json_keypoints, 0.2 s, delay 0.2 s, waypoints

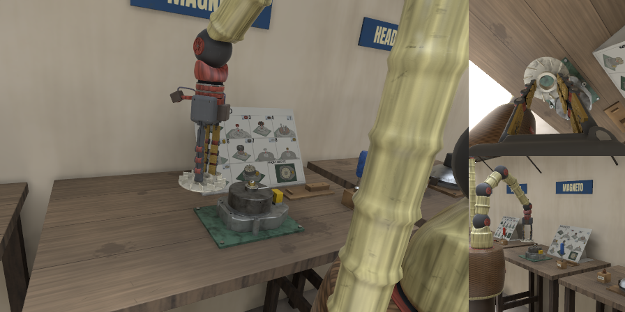R 434 337 160, 0 1 -100, 94 -33 0, 47. Base. Camera -219 340 405, 95 -11 -30, -8 -99 10
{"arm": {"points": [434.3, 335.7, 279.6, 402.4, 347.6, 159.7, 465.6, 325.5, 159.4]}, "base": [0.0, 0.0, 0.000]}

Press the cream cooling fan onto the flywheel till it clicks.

{"arm": {"points": [463.6, 243.0, 313.3, 437.9, 253.6, 193.3, 489.3, 232.4, 193.3]}, "base": [-0.2, 0.2, 0.000]}
